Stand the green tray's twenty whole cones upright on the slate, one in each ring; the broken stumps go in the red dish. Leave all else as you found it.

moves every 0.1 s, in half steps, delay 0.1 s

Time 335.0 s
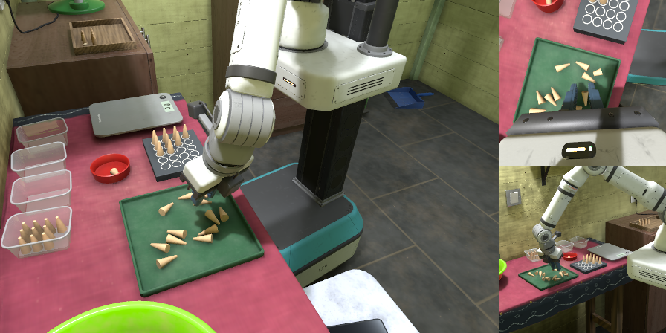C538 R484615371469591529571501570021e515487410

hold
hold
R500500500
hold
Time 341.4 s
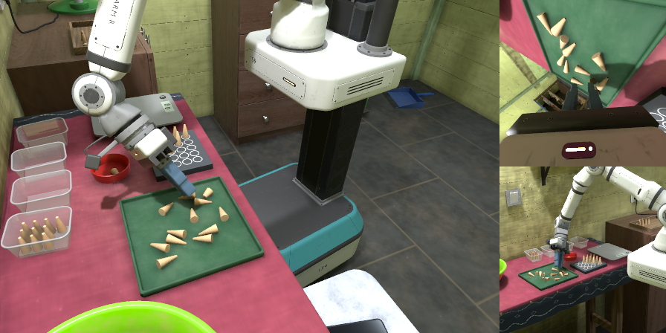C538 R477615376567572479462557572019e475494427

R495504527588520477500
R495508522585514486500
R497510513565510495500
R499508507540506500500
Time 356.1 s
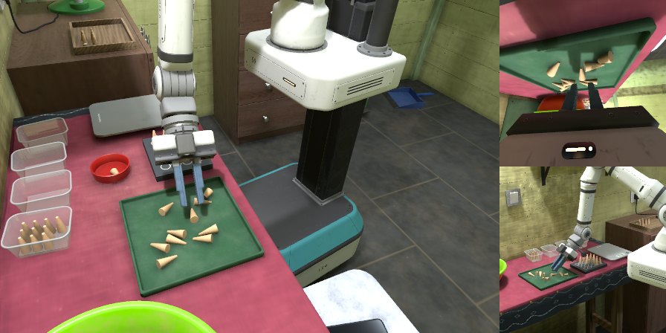C538 R479616368520567429596501529020e482485428

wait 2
R500500500
hold
R500504500
R500512500501502498500
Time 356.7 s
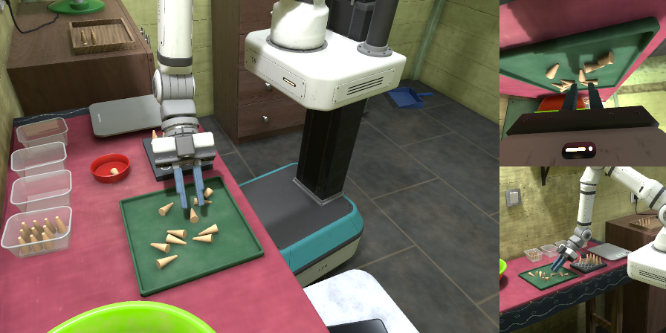C538 R479617368521567429596500528020e481487427

R500518500
R500520500
R500518500
R500514500
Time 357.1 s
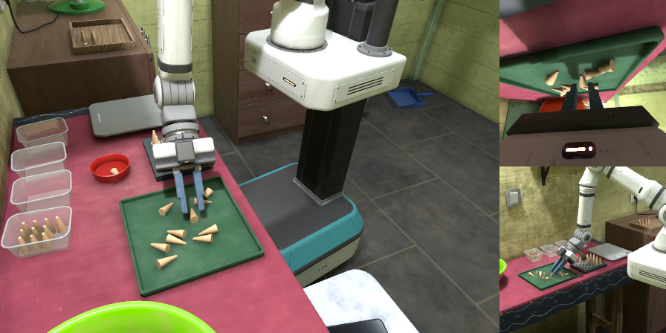C538 R479620368521567429596500528020e481489426

R500508500
hold
R500502500500500500490
hold
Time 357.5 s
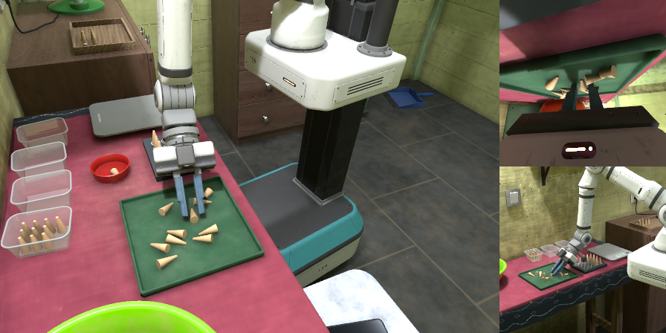C538 R479622368521567429596500527020e480491425

hold
hold
R500492500500500500497
R500480500
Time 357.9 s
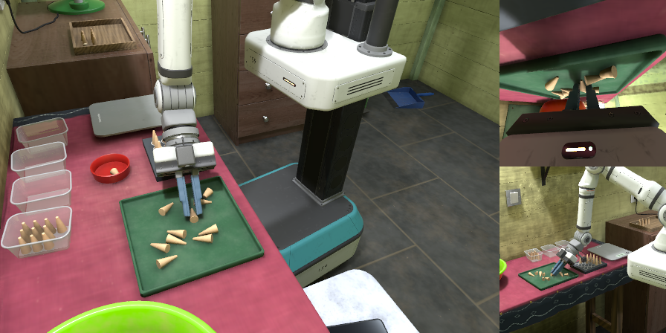C538 R479622368521567429596500528011e480491425

R500472503503498505500
R501472508510492513500
R500476521523486525500
R499474544537478540500
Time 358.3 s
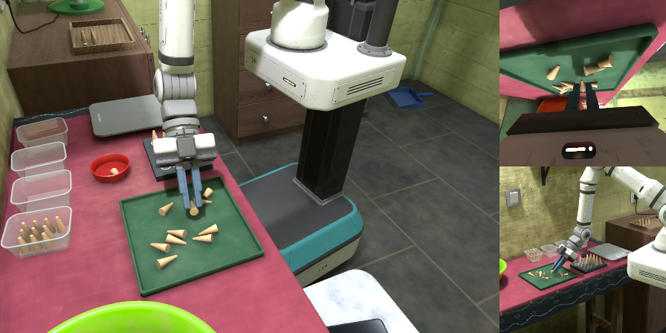C538 R479617369519571432595504531011e482486427

R498474564549474550500
R496478576554476554500
R495486580557480554500
R495494583560482553500
